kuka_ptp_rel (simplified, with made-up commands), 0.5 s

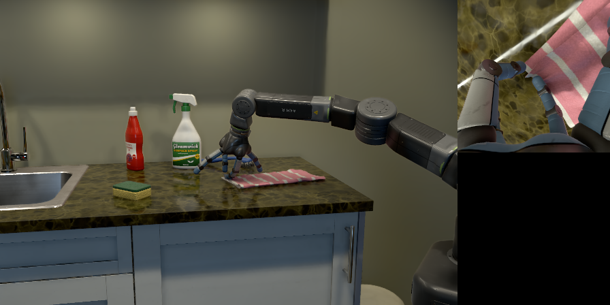R joints -156 -67 -110 45 105 -75 51, 758 -45 933, 36 -13 -92, -79 49 -37, 19, tips 0 -27 146, 112 0 130, 0 8 147, -112 0 130. Camera -27 1061 1263, 57 -80 -19, -82 -58 0

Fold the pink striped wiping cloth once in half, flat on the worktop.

PTP_REL {A1 -0.03, A2 -0.06, A3 0.02, A4 -0.03, A5 -0.06, A6 0.01, A7 0.02}
GRIP(19.4)
